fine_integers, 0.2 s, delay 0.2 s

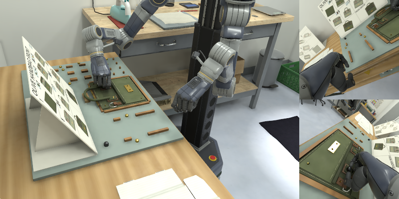R 480 -124 21, -1 -1 -100, 35 94 -1, 8, tips 17 31 105, 18 63 107, 6 45 69, -10 42 62, -21 41 56. L 418 272 75, 0 0 -100, -97 26 0, 10, tips 18 -29 107, 17 -65 108, 7 -43 74, -10 -40 66, -21 -39 60. Base. Camera 1077 736 640, -60 -58 -55, -72 70 4
47961,-12414,2101,-5529,-30860,99,814,1746,3100,10539,1805,6317,10686,631,4512,6938,-1003,4171,6215,-2123,4080,5582,41776,27159,7524,19128,-24898,65,1001,1793,-2910,10675,1746,-6504,10777,664,-4319,7428,-978,-3993,6639,-2141,-3871,5986,0,0,0

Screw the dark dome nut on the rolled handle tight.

47954,-12351,2073,-5530,-30868,107,226,520,3558,10561,2894,5813,10705,628,4512,6949,-1011,4162,6128,-2085,4085,5592,41794,27193,7506,19128,-24898,58,1047,1791,-2920,10674,1736,-6494,10768,663,-4326,7445,-981,-3989,6632,-2120,-3867,5990,-9,-2,0
